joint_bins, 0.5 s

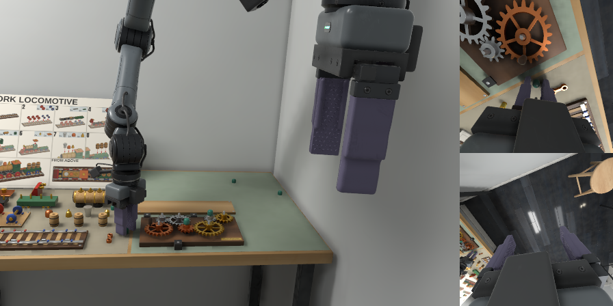R joints -6 107 -12 130 -65 2 129, 303 -437 414, 0 0 -100, 0 -100 0, 94. L joints -21 42 -73 97 15 -51 34, -14 192 17, 0 0 -100, -53 -85 0, 24. Torso joints 767. Base. Camera 192 -791 514, 4 96 -28, 100 -2 7

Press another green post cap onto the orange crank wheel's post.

128 128 128 128 128 128 128 255 128 127 128 126 127 129 128 0 128 128 128 128
